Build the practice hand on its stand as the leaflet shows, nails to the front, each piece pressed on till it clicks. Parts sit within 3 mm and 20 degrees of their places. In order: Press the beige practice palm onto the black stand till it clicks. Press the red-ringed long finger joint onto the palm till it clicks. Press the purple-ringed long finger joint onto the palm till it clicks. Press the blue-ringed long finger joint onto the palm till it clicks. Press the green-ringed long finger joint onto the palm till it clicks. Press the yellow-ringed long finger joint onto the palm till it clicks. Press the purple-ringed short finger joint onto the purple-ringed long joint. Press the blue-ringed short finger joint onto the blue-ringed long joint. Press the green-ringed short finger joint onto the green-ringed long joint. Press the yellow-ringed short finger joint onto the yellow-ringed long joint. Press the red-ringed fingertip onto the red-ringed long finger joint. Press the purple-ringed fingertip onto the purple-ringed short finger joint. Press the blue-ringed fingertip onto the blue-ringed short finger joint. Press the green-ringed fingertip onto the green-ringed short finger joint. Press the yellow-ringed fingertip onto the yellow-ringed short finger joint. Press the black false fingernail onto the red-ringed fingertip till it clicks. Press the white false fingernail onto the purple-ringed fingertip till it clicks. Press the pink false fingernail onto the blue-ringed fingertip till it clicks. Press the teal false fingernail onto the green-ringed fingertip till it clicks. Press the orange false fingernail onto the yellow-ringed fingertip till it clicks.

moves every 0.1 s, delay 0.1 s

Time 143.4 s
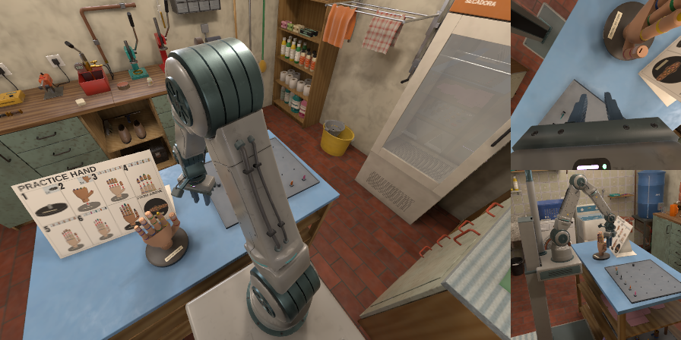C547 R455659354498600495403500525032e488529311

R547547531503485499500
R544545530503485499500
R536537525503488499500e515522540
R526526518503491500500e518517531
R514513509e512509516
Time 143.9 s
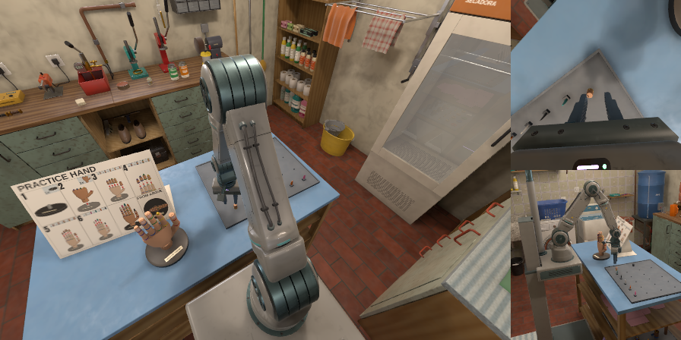C547 R476680368500600499400500501032e491540333

R505504503e504503506
hold
hold
hold
R501510500499500499500
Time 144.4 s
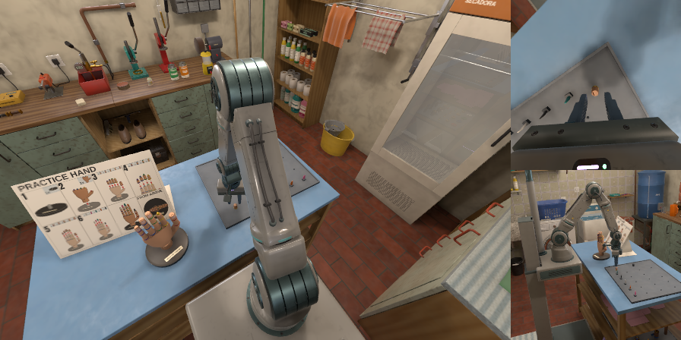C547 R478682370500600500400500499032e494542338

R502520499499501499500
R501524500
R500519500
R500511500
hold
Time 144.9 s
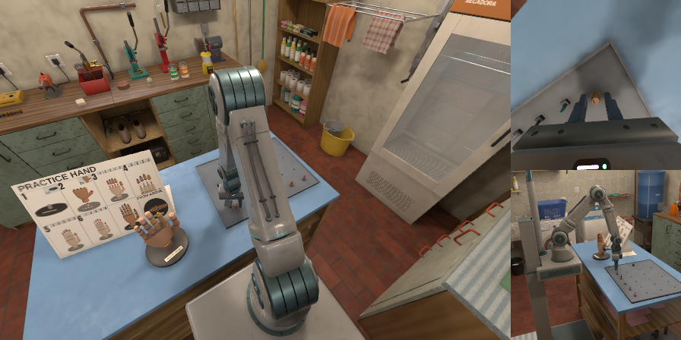C547 R478691369500600499400500500032e491549344

hold
R500500499500500500468
hold
hold
hold
hold
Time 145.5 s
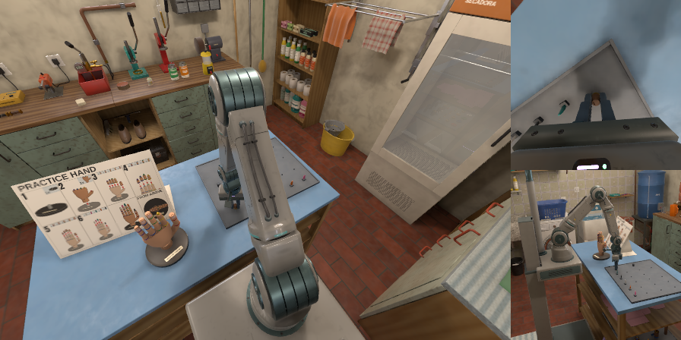C547 R478691369500600500400500500015e491549344

hold
R500488500
R498475499500501500500
R489461492500508500500
R477456484500516500500
R463455477500521500500
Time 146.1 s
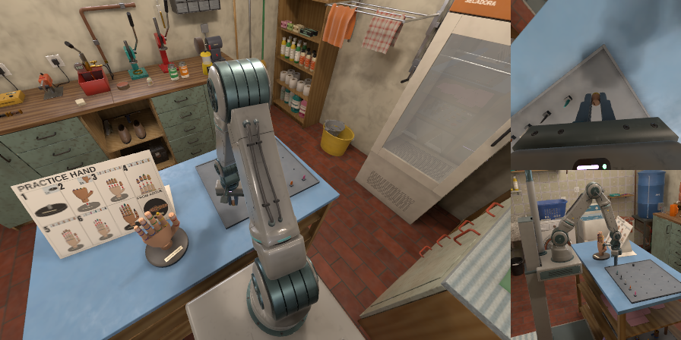C547 R474678367500600500401500510015e492539333

R456457472500523500500e483476451
R453459470500524500500e485480451
R452459470500524500500e490483455
R452460470500523501500e495486460
R453460470499523501500
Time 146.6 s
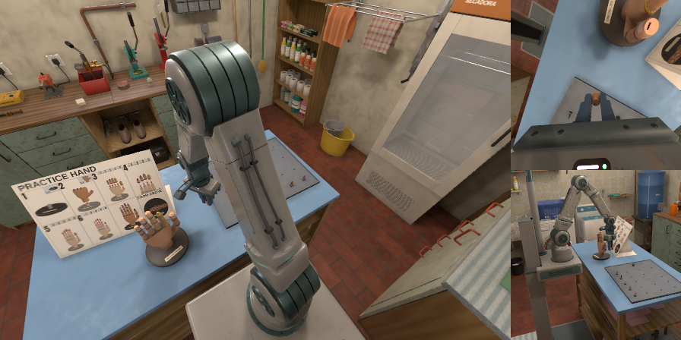C547 R453659354501600500411501545015e487531313

R453460470499523500500
R453459471500524500500
R454460471500523500500
R457463472500522501500
R467474479499517501500
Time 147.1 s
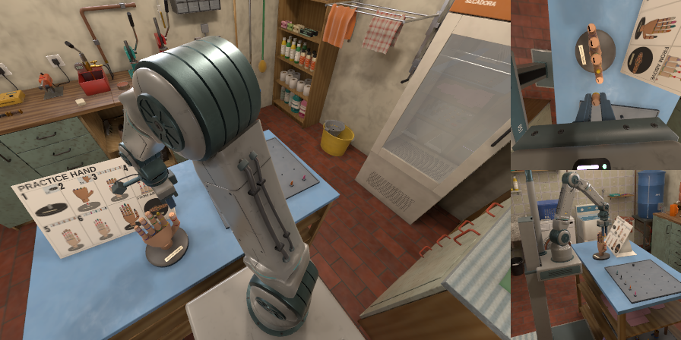C547 R430639339500600500436500577015e486526298

R478486487499512500500
R490496494500506500500
R496499498
hold
hold
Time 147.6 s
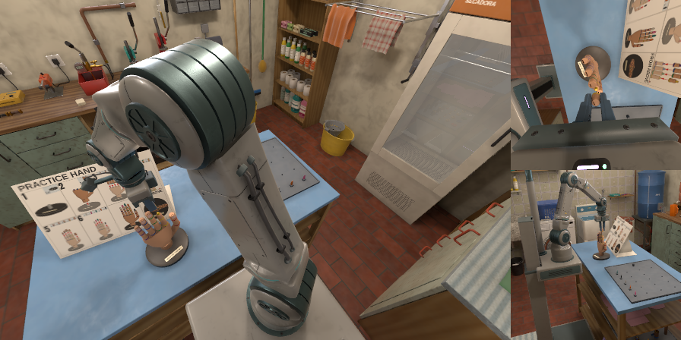C547 R422633334500600500448500585015e485526295

hold
hold
hold
R500507500
R500514500
R500518500
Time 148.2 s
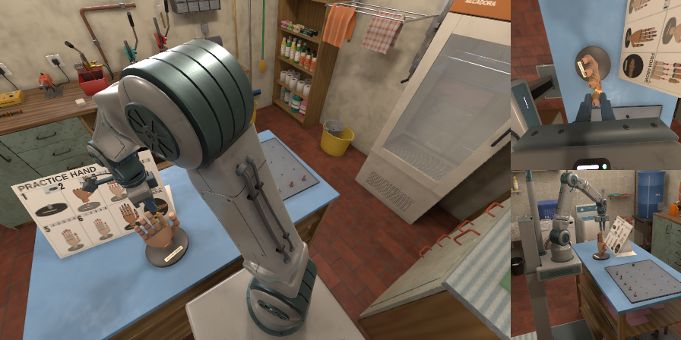C547 R422635334500600500448500585015e485526295

R500515501
R500512500
R500510500
R500510500
R500509500
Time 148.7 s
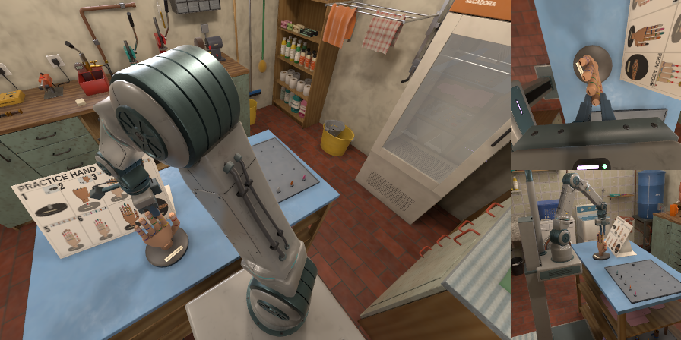C547 R422642334500600500448500585015e481528297

R500510500
R500513500
hold
hold
R500504500
R500501500499500499512
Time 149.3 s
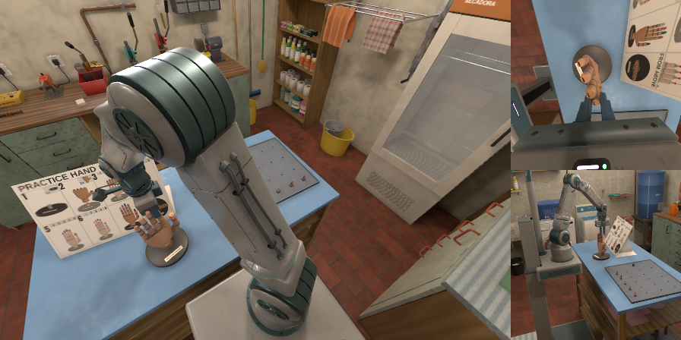C547 R421644334499600500448499585015e479528298

hold
R500497500
R501486500
R503475501501500501500
R516469508
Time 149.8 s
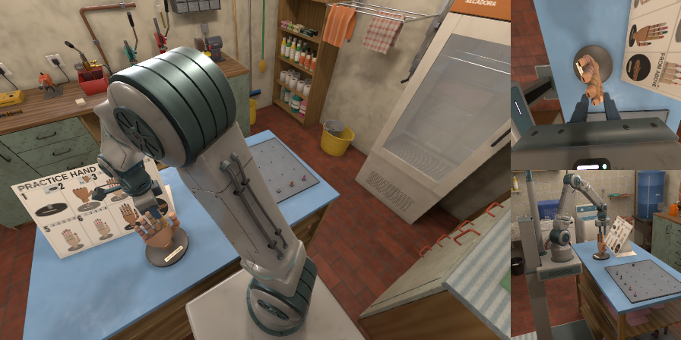C547 R422642334500600499448501585027e481528298

R531472517500501500495
R545492526
R552516529
R554532530
R554535530500501500500
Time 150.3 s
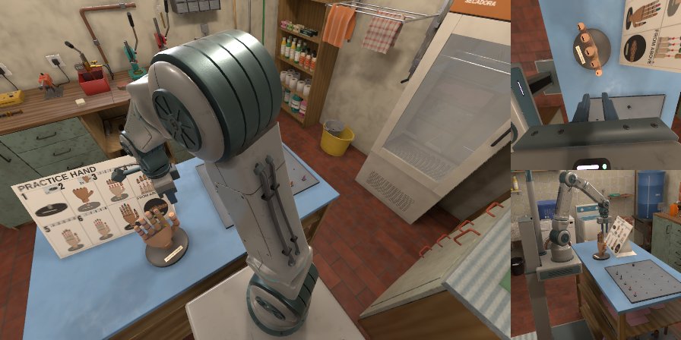C547 R438636343500600500448500586022e492524296

R554535530
R554535530e497507522
R554535530
R554535531500501499500
R554535531
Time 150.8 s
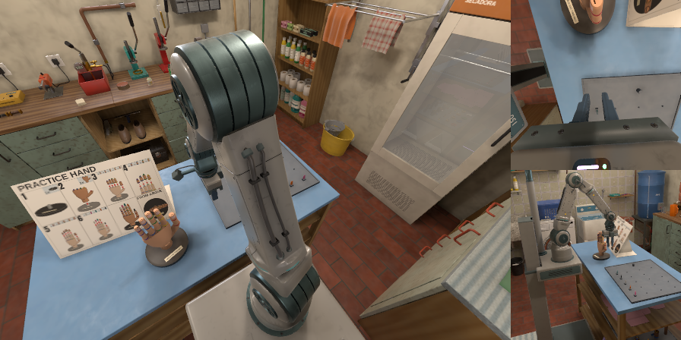C547 R468655360500600500449500586022e492528311

R554535531
R554534530501501500500
R554534530
R554534530
R551532529
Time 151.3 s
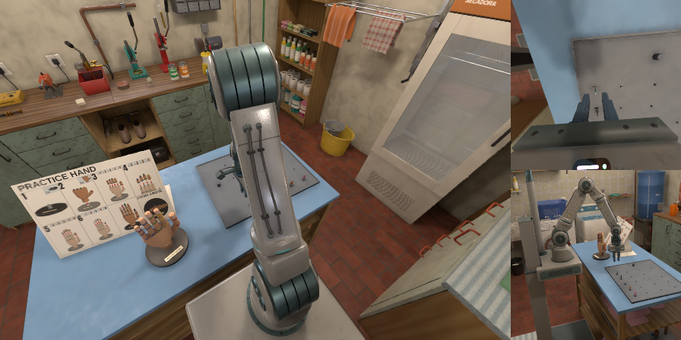C547 R492671373500600500451500587022e497535329

R542526523
R530518516
R515509508
R505503503
hold
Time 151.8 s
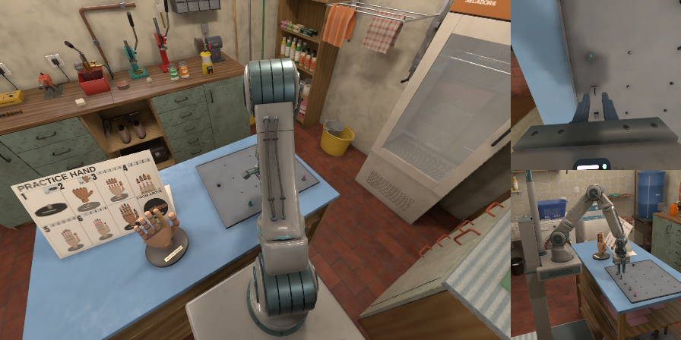C547 R511682383500600500451500587022e507544343

hold
hold
R499509498500501499500
R498518497
R499521497
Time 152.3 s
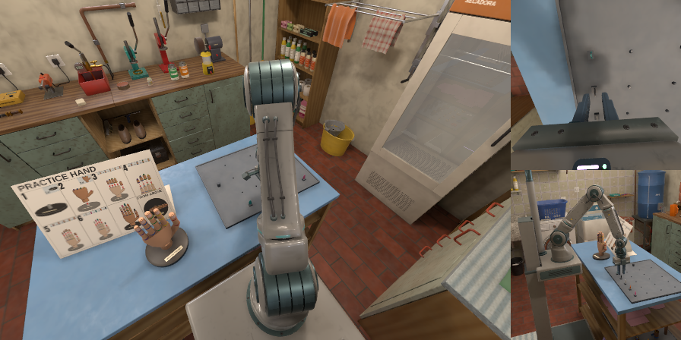C547 R511685383500600500451500587022e507545344

R500517499
R501510500
hold
hold
R500499500500500500484
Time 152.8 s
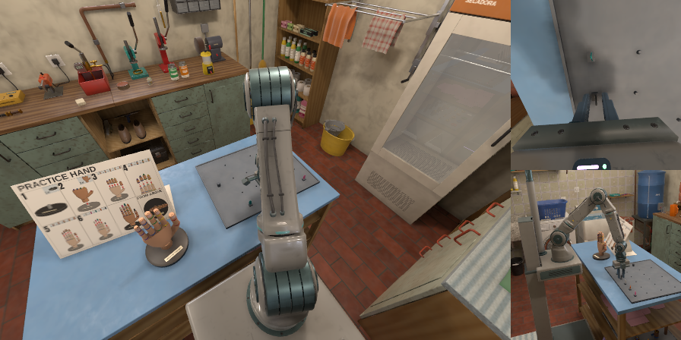C547 R511691382501600500451500587022e507550349

hold
R500500500
hold
hold
hold
hold
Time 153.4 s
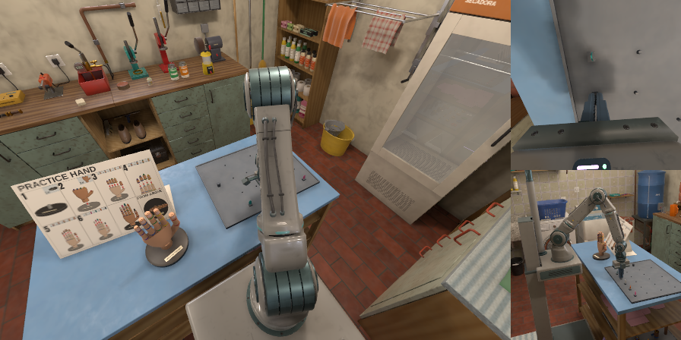C547 R511691382501600500451500587003e507550349

hold
R499496500
R499490500
R500483500
R498479498e494485484
R487475493500498500500
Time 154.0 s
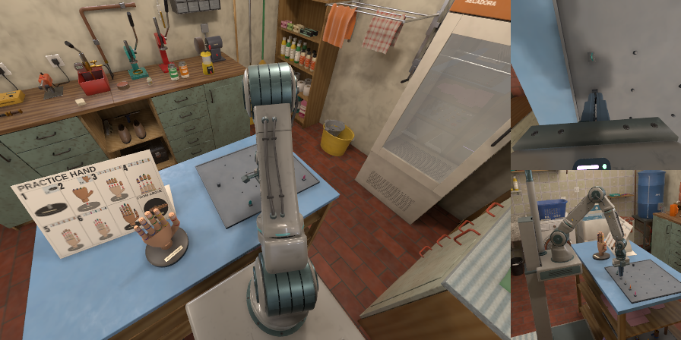C547 R510686382501600500452500587003e507547346

R484482492
hold
R500500499
hold
hold
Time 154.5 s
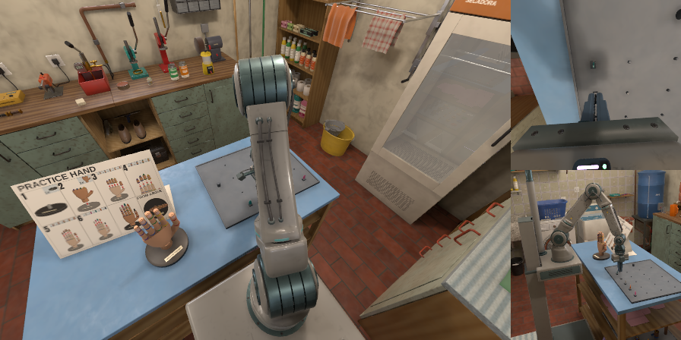C547 R506680380501600500450500587003e503542340

R490496495500499500500
R480491489500498500500
R463484481500496500500
R451478474500495500500
R443475471500494500500
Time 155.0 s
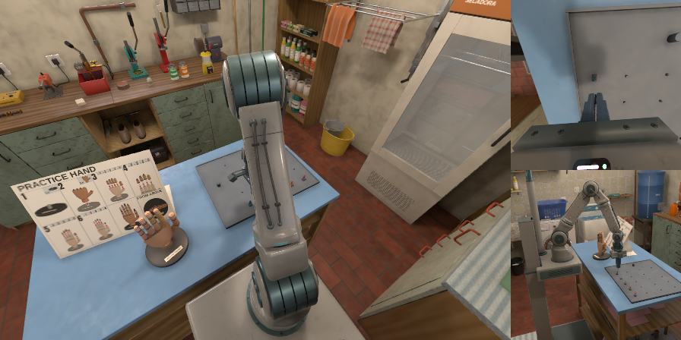C547 R496676375501600500447500585003e499539335

R442474469500494500500
R442474469500494500500e479485461
R442475469499494501497e482488462
R441475470499494501500e486490466
R441474470500495500500
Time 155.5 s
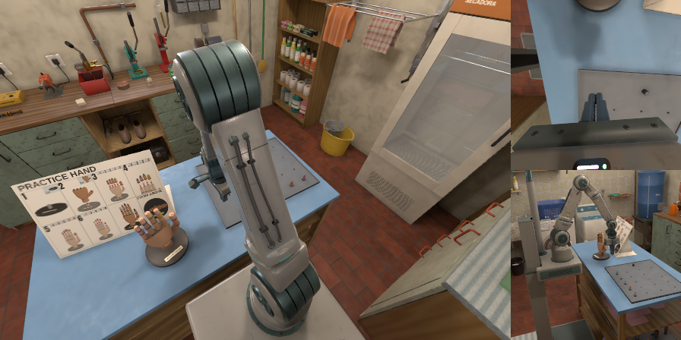C547 R467663360500600500438500579002e488531316

R442473470500494500500
R442474470500494500500
R443475470500494501500
R446477471500495501500
R458484478499496501500
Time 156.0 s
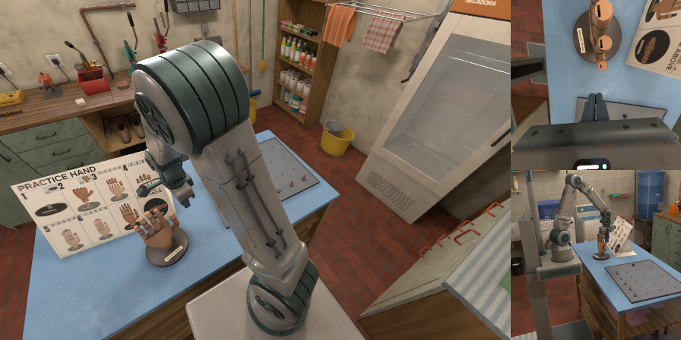C547 R438650345500600501430500572002e484528302

R472492485499497500500
R486499494
R495500498
hold
hold
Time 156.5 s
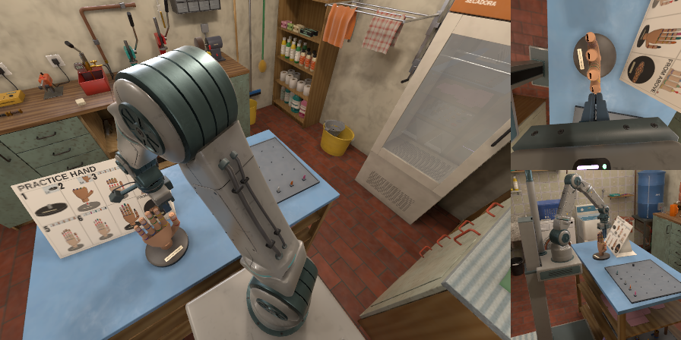C547 R427647339500600500428500570002e480529300

hold
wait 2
R501505500
R501510500
R501513500
R500511501
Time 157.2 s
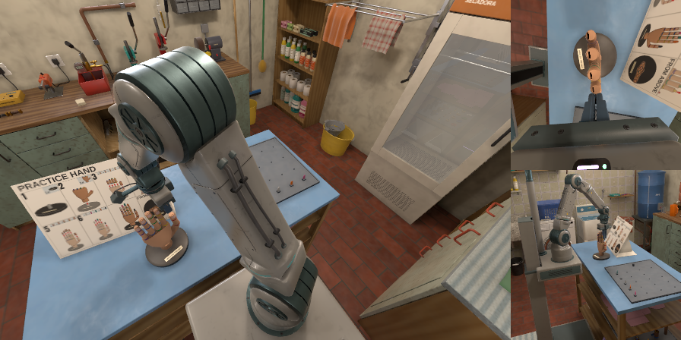C547 R428649339500600500428500570002e479529301

R501509500
R500507500
R500506500
R500506501
hold
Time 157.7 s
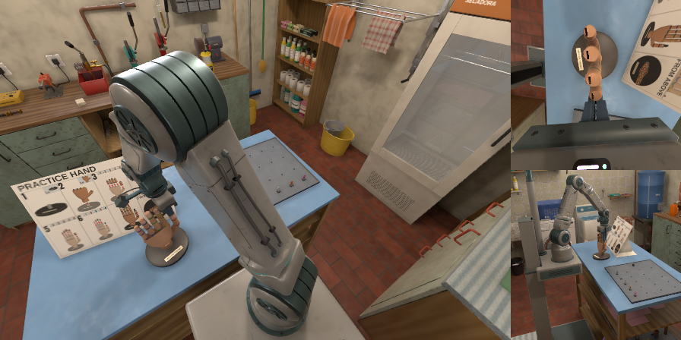C547 R428653339500600500428500570002e477531302

hold
R500500500
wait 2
R500503500
R500506500
R500508500
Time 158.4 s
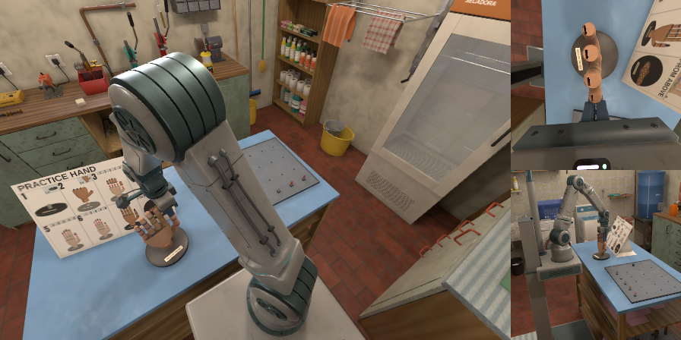C547 R428654340500600500428500570002e476531303

R500510500
hold
hold
R500505500
R500501500500500500512
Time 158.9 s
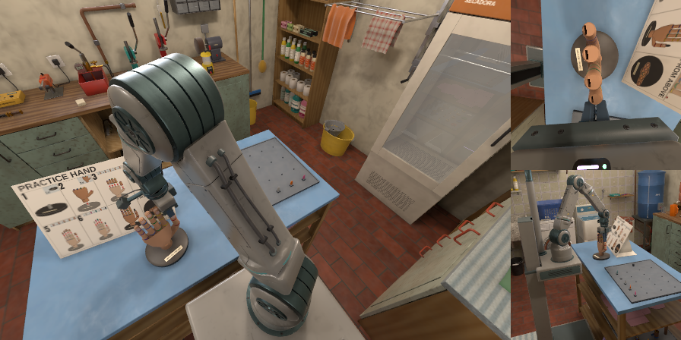C547 R427655340500600500428500570002e475531303

hold
R500500500
hold
R500497499
R500486499
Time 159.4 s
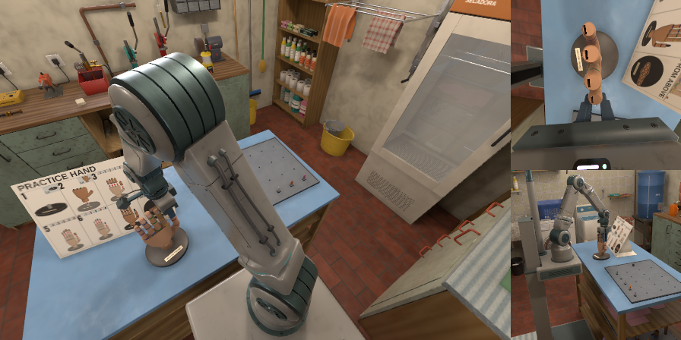C547 R428655339500600500428500570014e476531303

R503472501
R515460508500502500500
R532459516500504500500
R548478525500506500500
R558503530500507500508
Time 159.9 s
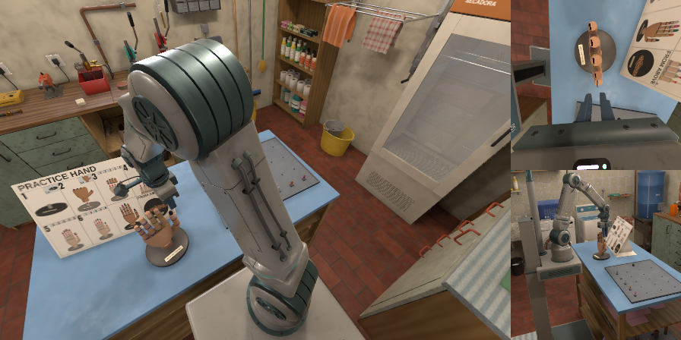C547 R433641342500600500430500571014e487526299

R561523533500506500500e508500511
R561529533500505500500
R561531532500504499500
R561532532500505499500
R560532533500505500500
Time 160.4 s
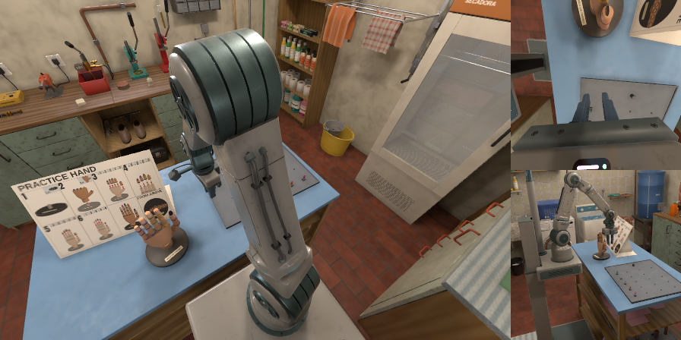C547 R463649358500600500437500578022e492526305

R560531532500505500500
R561531532500504500500
R560531532501504499500
R560531533501504499500
R560530533501504500500e522524543
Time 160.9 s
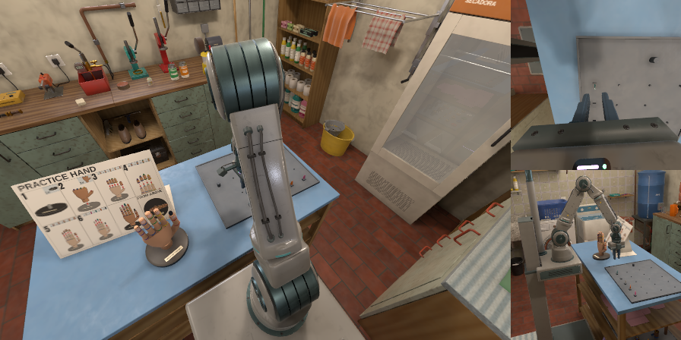C547 R494665374500600500444500583022e497533325

R560530532500505500500e527526542
R558529530500505500500e529527538
R547524525e526523530
R534517518501502499500e519517520
R517509509e510509510
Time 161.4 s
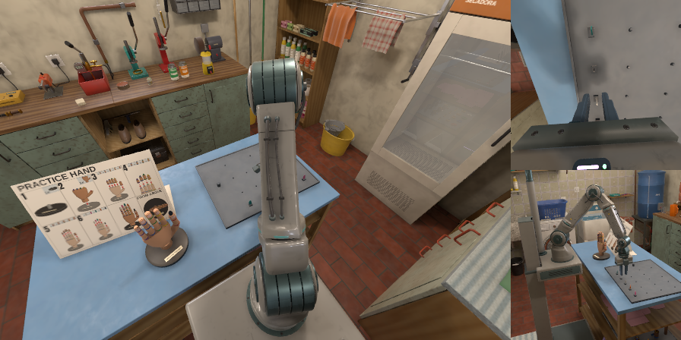C547 R524681390499600499450500587022e512547346

R506503503
hold
hold
hold
R500509500
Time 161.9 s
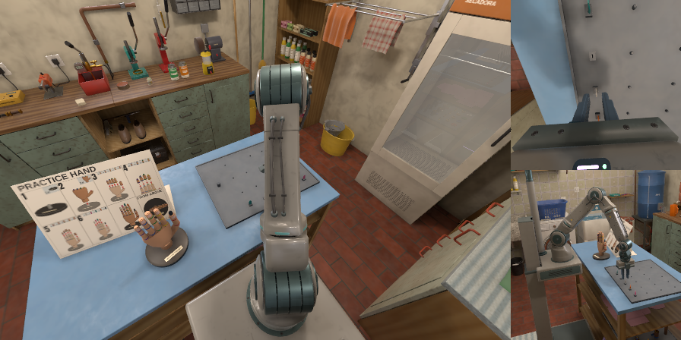C547 R527683392500600500451500587022e513548347

R500518500500501501500
R500522500
R500518501
R500510500
hold
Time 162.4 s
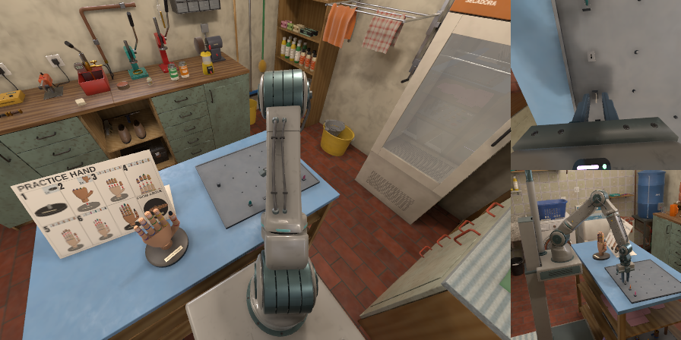C547 R527690392499600500452500588022e515553351

hold
R500500500500500500484
hold
hold
hold
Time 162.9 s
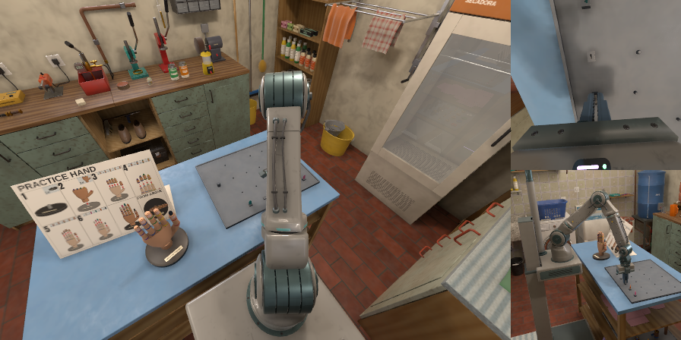C547 R527691392499600500452500587003e515553352

hold
hold
R500495500
R500489500
R500481500
R496475497
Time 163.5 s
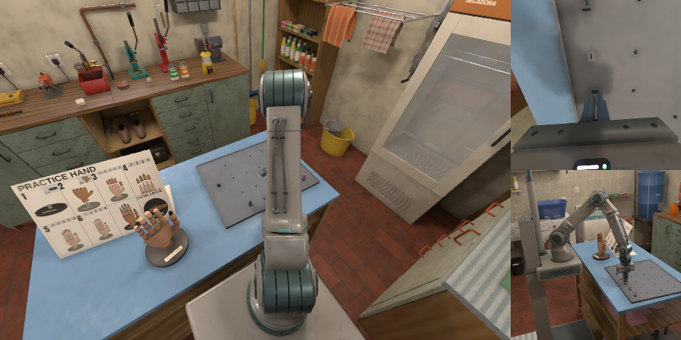C547 R527688392499600500452500587003e515552351

R481469488500498500500
R463466477500497500500e474471467
R449466469500496500500e468470461
R443469466500496500500e469473458
R442471465499496500500e473475456
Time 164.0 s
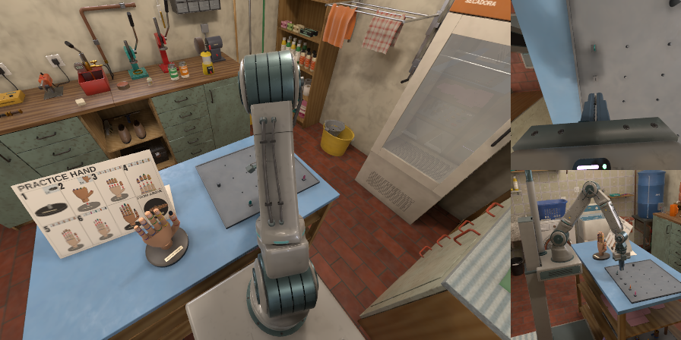C547 R509671381500600501447499585003e503537333

R442472464499496500500e477478455
R441471464499496500500e482480455
R442471464500496500497e487482456
R442471464500496500500e492485458
R442471464499496500500e496488461
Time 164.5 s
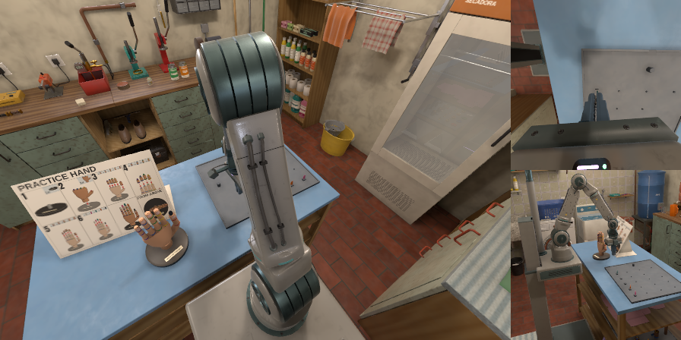C547 R479656363500600501441499581002e495527310

R442471465499497500500
R442471465500497500500
R442471465500496501500
R442471465499496501500
R442470465499496500500
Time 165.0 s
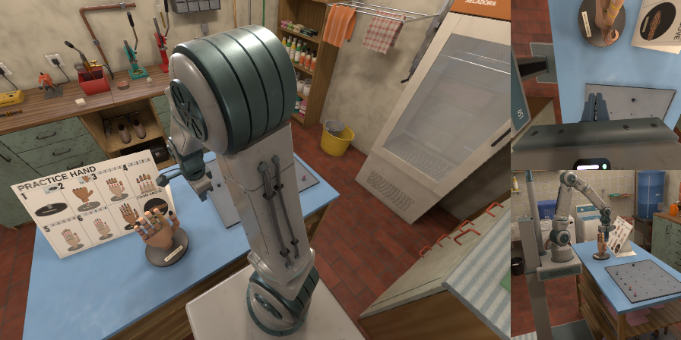C547 R453643347500600501437499577002e495524298

R442470465500496500500
R442471465500496500500
R442473465500496500500
R442482465500495500500
R445493467500495501500
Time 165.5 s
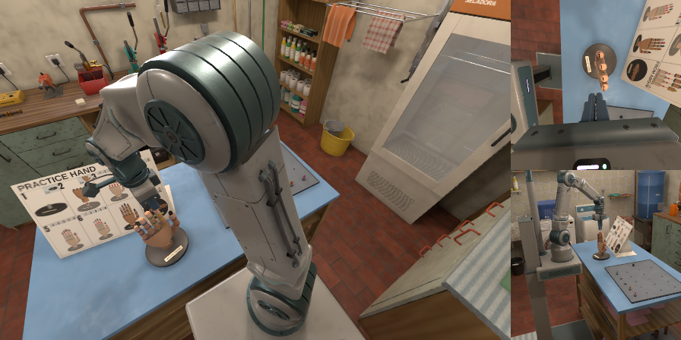C547 R423628329501600501432500573002e491524292

R462511477499496501500
R482522489
R495519498
R500508500
hold
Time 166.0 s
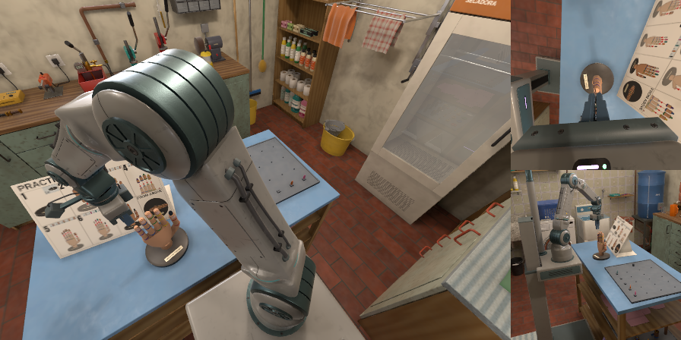C547 R410634321500600500428500570002e480527293

hold
hold
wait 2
R500505501e495501497
R500510501e493502498
R500512501
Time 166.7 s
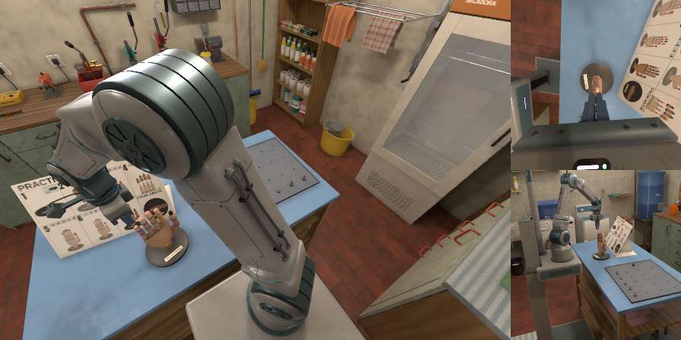C547 R410634321500600500428500570002e479527293

R500510501
R501508501
R500508500
R500507500
R500506500
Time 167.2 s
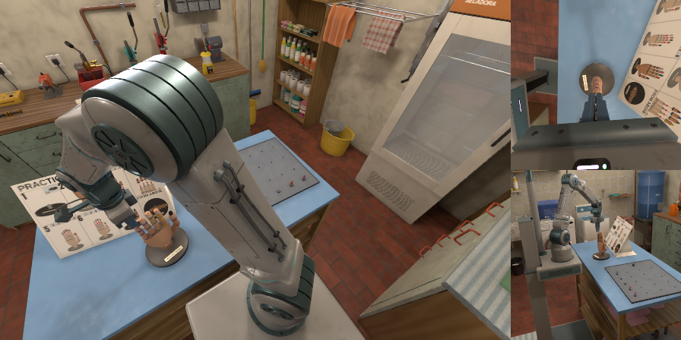C547 R410640321500600500428500570002e476529293

hold
hold
R500500500
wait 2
R500503500
R500506500
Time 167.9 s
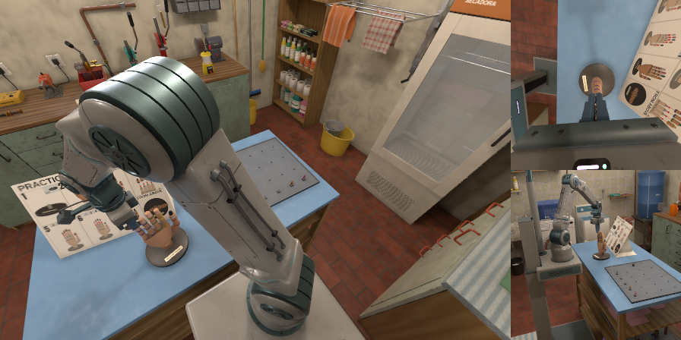C547 R410641321500600500428500570002e476529294

R500508500
R500509500
R500509500500499499500
hold
hold
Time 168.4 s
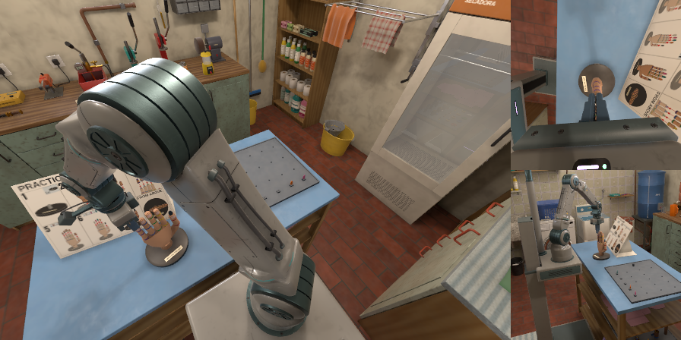C547 R410642321500600500428500569002e475530294

R500504500
R500501500500500500512
R500500500
hold
hold
